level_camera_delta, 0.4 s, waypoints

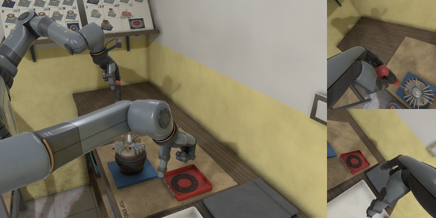R 28 455 599, 0 100 1, 68 0 73, 71, tips 17 -13 122, 29 105 124, 6 43 74, -13 40 66. L -199 375 999, 13 96 -25, -7 -24 -97, 20, tips 16 -28 123, 25 -68 125, 6 -60 123, -14 -43 57. Base. Camera 738, -1 43 90, 100 2 0

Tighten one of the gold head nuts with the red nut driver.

R500499500501500500499t500500500i500500500m500500500r500500500 L491500498496498494485t503486496i499513496m500502499r500500500 B500500500
